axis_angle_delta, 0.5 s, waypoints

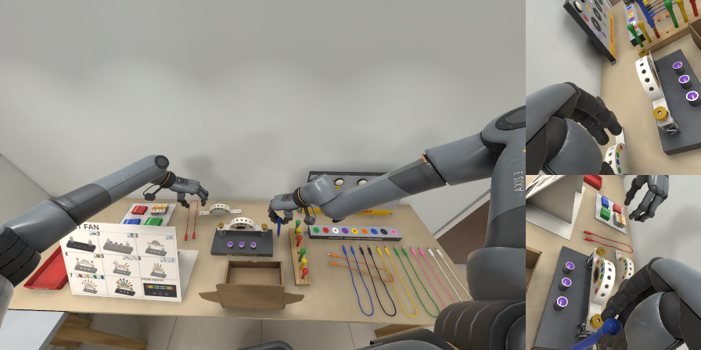R 486 -137 226, -1 0 -100, 55 83 -1, 12, tips 17 31 123, 25 61 125, 6 60 124, -14 43 56. L 632 185 212, 0 0 -100, -14 99 0, 44, tips 16 -16 123, 26 -77 125, 6 -77 124, -13 -40 67. Base. Camera 132 -13 782, 73 -13 -67, -17 -99 0

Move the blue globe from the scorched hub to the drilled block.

right position: -4.3 -8.3 -5.0; rotation: 0.03 0.04 1.00 9.9; gripper: 0.0; thumb: 0.3 2.4 -0.9; index: -0.1 -1.3 -0.5; middle: 0.0 -1.1 -0.5; ring: 0.0 0.0 0.0
left position: 0.0 -0.1 0.0; rotation: 1.00 0.05 -0.06 0.1; thumb: 0.0 0.1 0.0; index: 0.0 0.0 -0.1; middle: 0.0 0.0 0.0; ring: 0.0 0.0 -0.1
base: 0.0 0.0 0.0
